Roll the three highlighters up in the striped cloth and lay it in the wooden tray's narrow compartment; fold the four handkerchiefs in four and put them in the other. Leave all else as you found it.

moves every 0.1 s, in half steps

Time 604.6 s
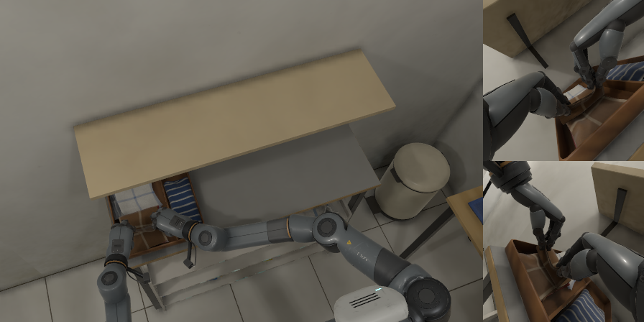C560 R443852394453584527427445542000t515539625i524550625m506552626r487548621e568798367 L423854388498584554502555416000t516461625i524447626m506445627r487452621e447810260

hold
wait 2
R501502496 L499502496
R500504494499500497500 L500504494497500501500
R501508492497498497500 L503506492496500501500
R502510488498498495500 L501506490494500500500
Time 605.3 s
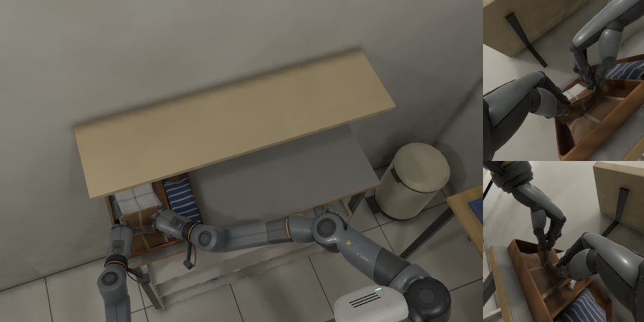C560 R442853393454585526426447542000t515539625i524550625m506552626r487548621e567797367 L423854387498585553502553415000t516461625i524447626m506445627r487452621e446809259

R504512489496500494500 L501510490492500499500
R504510489496500494500 L501508490494500500500
R503512491498500493500e494488500 L501508490494500500500
R503512491498500493500e496488499 L503510491494500500500
R503512491496500494500e496494499 L503510491494500500500
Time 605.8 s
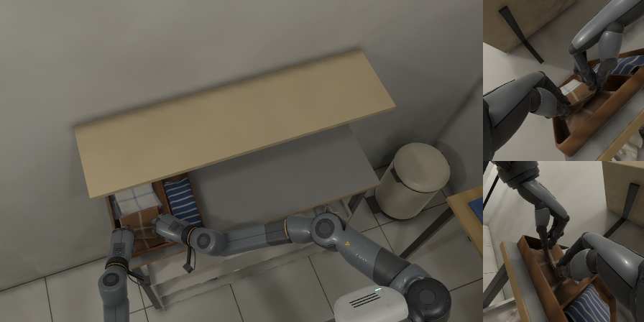C560 R443857390459588524423452543000t515539625i524550625m506552626r487548621e566796367 L424857384499588548502548412000t516461625i524447626m506445627r487452621e444804259

R503512491496500494500e496496499 L503510491494500500500
R503510492e499500497 L503508492496500501500
R502506494499500497500e501504498 L501506496496500501500
R503504497
hold
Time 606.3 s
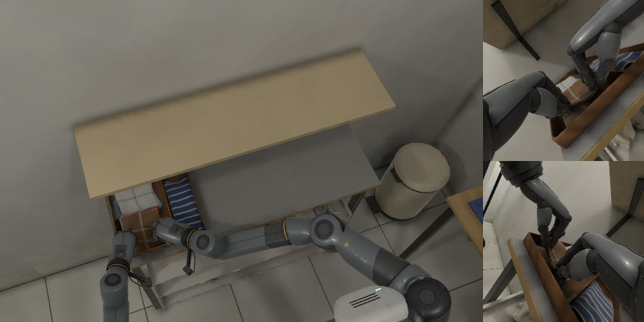C560 R444859388461590521422456544000t515539625i524550625m506552626r487548621e566796366 L424859382499590544502544410000t516461625i524447626m506445627r487452621e443802259

hold
hold
hold
R499498502t504523491i499488495m500493496r500501500 Lt503476491i499514495m500509495r500499500
R497498503t503515495i499493497m500495497r500502500 L499498502t502484494i499509496m500507496r500498500
R497498503t502501498i500505500m500503498r499508500 L499498504t501499498i500498500m500499498r499492500
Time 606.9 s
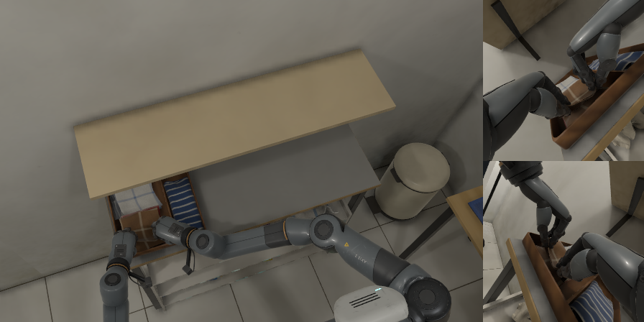C560 R444859389461590522422456544000t515538625i524550625m506553626r487549621e565796366 L424859383499590544502544410000t516462625i524448625m506445626r487451621e443802259

R495498502t502503499i500502500m500499499r500504500 L500498506t501497498i500501499m500503498r500496500
R496496505501500498500t502498499i501511501m500505499r499508500 L500498506t501502498i501491500m500497498r499492500
R497496503t502502499i501507500m500501500r500502500 L500496506t501497498i501493500m500501499r500499500
R497496501t502496499i501512497m500506500r499506500 L501494504t501503498i501489497m500494499r499494500
R497494501t500499499i500502498m500501500r500501500 L501494503t500502500i500497499m500498501r500498500
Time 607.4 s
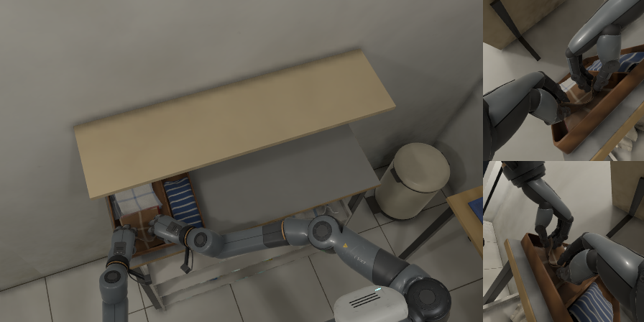C560 R443858390462590522422456544005t517537623i525560624m506557625r487557621e564796365 L424858384499590544502544410005t517463623i525440624m506443624r487443621e443801260

R499492502t500494500i500505500m500506500r499506500 L502494501t500508501i501494500m500492501r499492500
R500490500i500501501m500504500 L500492500i500497501m500495501
R503486497t500491500i501507501m500509500r499509500 L499486497t500510501i501492501m500490500r499490500
R506480496t500497500i500502500m500503500r500503500 L500480494501500498500t500502500i500499500m500498500r500498500
R508474494t500493500i501506500m500507500r499507500 L500474489t500506500i500495500m500494500r500495500
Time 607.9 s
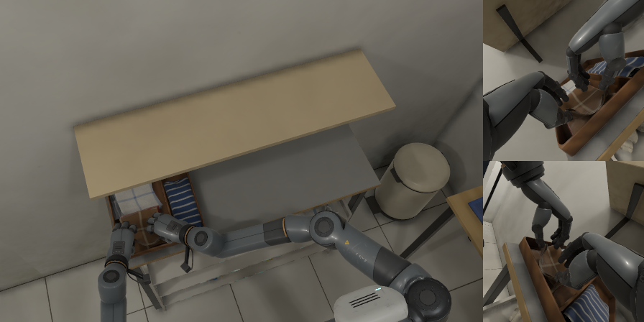C560 R443854389462590522422456544019t517529623i525565624m506565624r486565621e565793367 L424855383499590544502544410021t517472624i525434625m506434625r486434621e442798259

R510470491t500497500i500502500m500502500r500502500 L500470487502500501500t500501500i500499500m500499500r500499500
R515464488501500503500t500492500i501507500m500507500r499507500 L502464484t500507500i501493500m500494500r499493500
R521462488t500498500i500502500m500502500r500502500e522468527 L502462477503500499500t500502500i500499500m500499500r500499500
R529466489501502503500t500493500i501507500m500507500r499507500e524468528 L500466477503500499500t500507500i501494500m500494500r499494500
R539474493t500498500i500502500m500502500r500502500 L498474476t500501500i500499500m500499500r500499500
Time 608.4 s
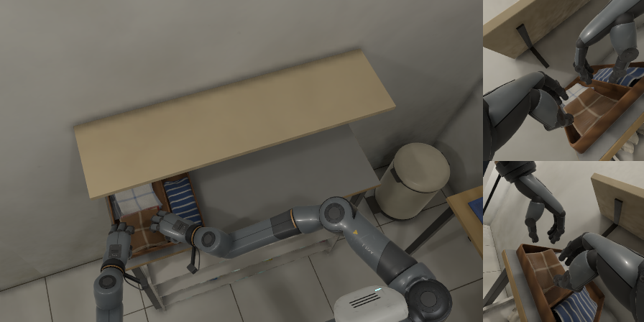C560 R449845386460589523423454545034t517522623i526572624m506572625r485572621e571785374 L424846378499589546502546411033t517478624i526428625m506428625r485428621e442792253

R542480496t500495500i500505500m500505500r500505500 L495480479t500505500i500495500m500495500r500495500
R544484501500502500500t500498500i500502500m500502500r500502500 L497482480502500501500t500501500i500499500m500499500r500499500
R545486499t500496500i500503500m500503500r500503500 L497484480t500504500i500496500m500496500r500496500
R545486499500502500500i500502500m500502500e535480521 L497484480t500501500i500499500m500499500r500499500
R545486499t500497500i500502500m500502500r500502500e536478519 L496484482t500503500i500497500m500497500r500497500
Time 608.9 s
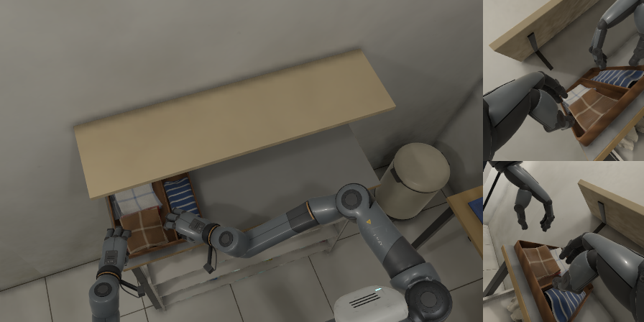C560 R461840386460589524424453545042t517517623i526576624m506576625r485576621e581781381 L423841372499589546502546411040t517481624i526425625m506425625r485424621e443789247

R547488500500502500500t500498500i500502500m500502500r500502500e538484518 L496486482i500499500r500499500
R546488502e541486517 L496486482t500503500i500498500m500498500r500498500
R546488502500502500500t500498500i500502500m500502500r500502500e535486515 L496486482
R545488499500504500500m500501500 L496486482t500502500i500498500m500498500r500498500
R545488499m500501500 L494486481i500498500r500498500
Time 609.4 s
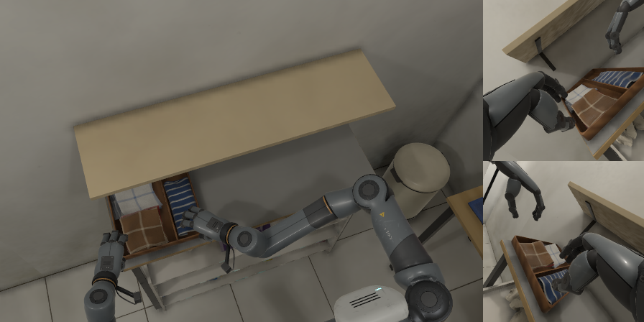C560 R474837385460588525425453547047t517515623i526578624m506578625r485579621e592777385 L422837367499589546502546411046t517485624i526422625m506422625r485422621e445785243

R547486500r500501500 L494486481502500501500
R546488502500502500500t500499500i500501500m500501500r500501500 L496488482t500502500m500499500r500498500
R546488502e540484508 L497488480i500499500r500499500
R544488501500502500500t500499500i500501500m500501500r500501500e536478506 L496486482r500499500
R534488499e530488504 L496488486
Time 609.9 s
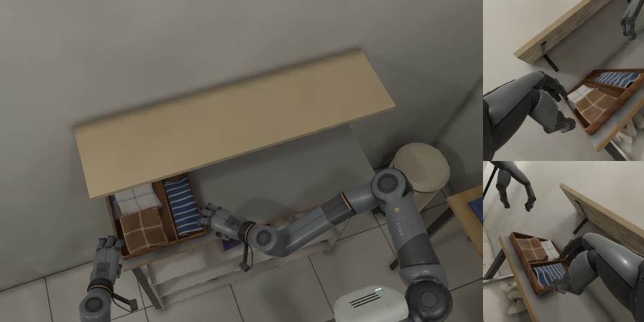C560 R486833386460588526426453548049t517514623i527579624m506580625r484580621e603773388 L420833362499588547502547412049t517486624i526421625m506421625r484420621e447784238

R524492498501502498500e520492505 L497492490
R513498500
R504500501 L499500497
hold
hold
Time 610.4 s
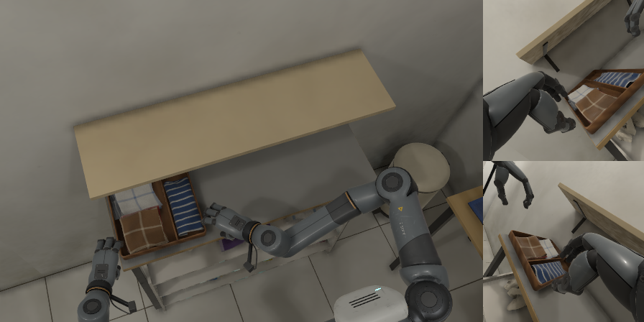C560 R489833386461588526426453549049t517514623i527579624m506580625r484580621e606772388 L420833361499588547502547412049t517486624i527421625m506421625r484420621e447783237

R511498500499502502500t500498500i500502500m500501500r500501500 L499498496t500502500i500498500m500498500r500498500
R523494500t500497500i500503500m500502500r500502500 L498496489m500497500
R538492501499504502500t500496500i500504500m500504500r500504500 L496496482501498498500t500504500i500496500m500496500r500496500
R551490505502508501500t500498500i500502500m500502500r500502500e540490500 L494494476503498499500t500502500i500498500m500498500r500498500
R559490506502508501500t500496500i500504500m500504500r500504500e549486498 L492492474t500505500i501495500m500495500r500495500
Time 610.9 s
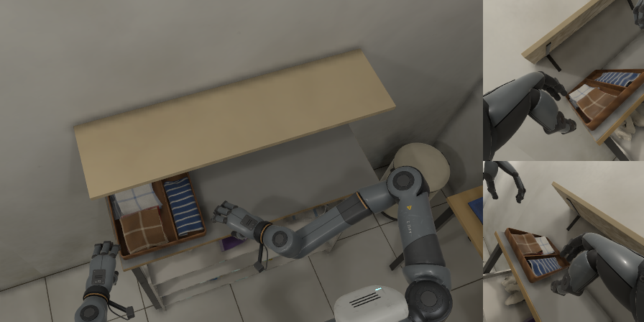C560 R498831386461588529429452552056t517511623i527583624m506583625r484583621e613771388 L418831357499588548503548412056t517490624i527417625m506417625r484417621e449783234

R563490508501508503500t500498500i500502500m500502500r500502500e558488497 L492492474t500502500i500498500m500498500r500498500
R567490509499508502500t500495500i500505500m500505500r500505500e562490492 L492494474500498500500t500506500i501494500m500494500r499494500
R571490510500510500500t500498500i500501500m500502500r500502500e565488491 L492492474t500503500i500498500m500498500r500498500
R575494510502510501500t500495500i500505500m500505500r500505500e567492486 L494494475502498501500t500507500i501493500m500493500r499494500e512508483
R575494510502510501500t500498500i500501500m500502500r500502500e571492481 L494494476502498501500t500503500i500497500m500497500r500497500e516508480
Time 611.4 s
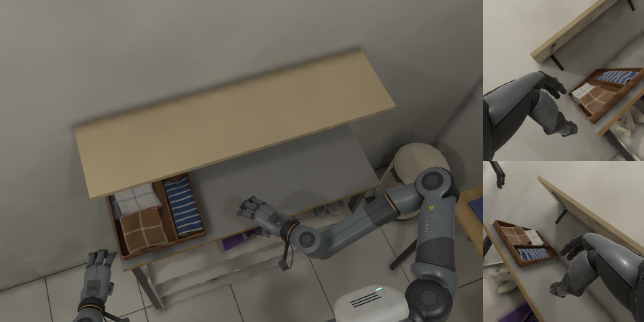C560 R518829389462587533435450557066t516506623i527588625m506588625r484588621e631768386 L416830350498587549504549413070t516496624i527410625m506410625r484410621e453783229

R574496512500510500500t500494500i501506500m500506500r499506500e571492474 L492494476t500506500i501494500m500494500r499494500e514506484
R574494514500508500500t500498500i500502500m500502500r500502500e572488470 L493492478500498500500e512498483
R576496514502508501500t500494500i501506500m500506500r499506500e574488465 L493494478t500506500i501495500m500494500r499494500
R576496514502510501500t500498500i500502500m500502500r500502500e569488461 L494494481500498500500
R575496516500510500500t500494500i501506500m500506500r499506500e569486455 L494496481t501504500i500496500m500496500r500496500
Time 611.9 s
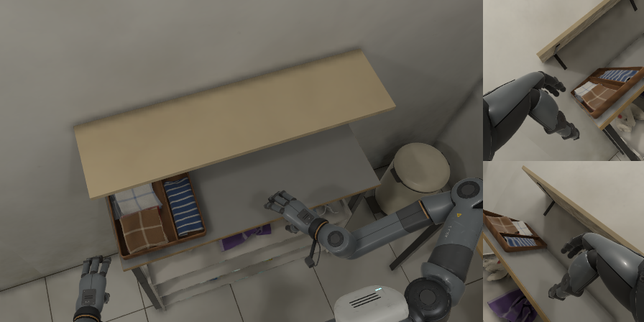C560 R539827392465586537440449562078t516500623i528594625m506594625r483594621e650766377 L414828344497587549506549413084t516504624i528404625m506403625r483403621e456783225

R573496515499508502500t501498500i500502500m500502500r500502500e567484448 L494496481t501503500i500496500m500496500r500497500
R561498513500508500500t501494500i501505500m500506500r500506500e550480456 L495496485t500503500i500496500r500496500
R551500512500506500500e521450469 L496496488503498499500
R547500512500506500500t500499500i500501500m500501500r500501500e502428477 L495498490t500502500i500498500m500498500
R555498513503508499500t500497500i500503500m500503500r500503500e509432469 L496498488t500502500i500498500m500497500r500498500
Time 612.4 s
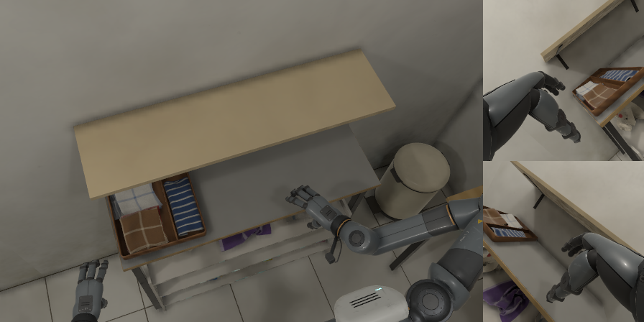C560 R554826396466585539445448566088t517494624i528599625m506599625r483599621e661755366 L413827340497587550507550414093t517508623i529398625m506399625r483399621e458784222

R569498516501508498500t500499500i500501500m500501500r500501500e529458449 L495496485
R576498519500508500500t500495499i500504500m500505500r500505500 L497494484t500503499i500498499m500497499r500497500
R579500517500508500500t500499500i500501500m500501500r500501500 L497496484500498500500t500501500i500499500m500499500r500499500
R577500517500510500500t500496499i500504499m500505500r500504500 L497496484t500503499i500496499m500497500r500497500
R573498515500510500500t500501500i500499500m500500499r500499500 L495496485t500499501i500499500m500501500r500501500
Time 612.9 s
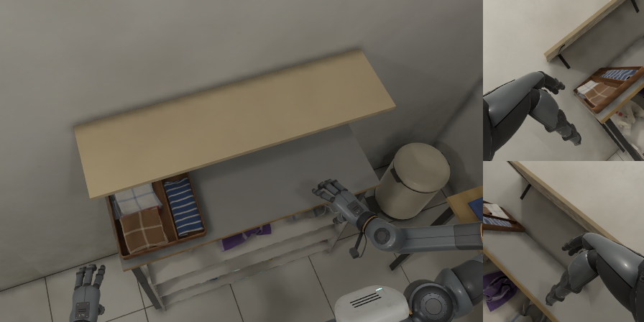C560 R575825400469585543451447569096t517490623i529603624m506604625r482604621e675753346 L412826336496587550508550414096t516511622i529396624m506395625r482395621e460784220

R562500511500508500500t500497499i500503499m500504500r500504500 L496498488t501503499i500497499m500497500r500497500
R549500511500506500500 L497498490500498500500
R529500508m500503500e507502469 Lt500503499
L498498499
hold
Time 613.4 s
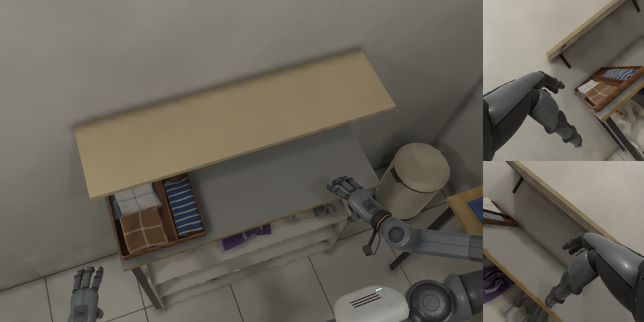C560 R584826402470585544454447571096t517487622i529606624m506607625r482607621e681756332 L411825334496587550508550414096t517513622i529394624m506393625r482393621e461784219

hold
hold
hold
hold
hold
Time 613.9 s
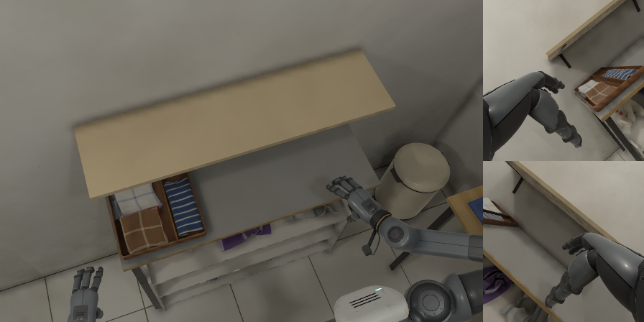C560 R583825402470585544454447571096t517487622i529606624m506607624r482607621e681756333 L411825334496587550508550414096t517513622i529394624m506393625r482393621e461783219

hold
hold
hold
hold
hold
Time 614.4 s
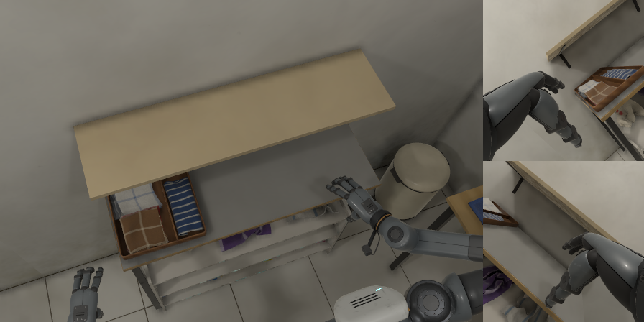C560 R583825402470585544454447571096t517487622i529606624m506607624r482607621e681756333 L411825334496587550508550414096t517513622i529394624m506393625r482393621e461783219

done
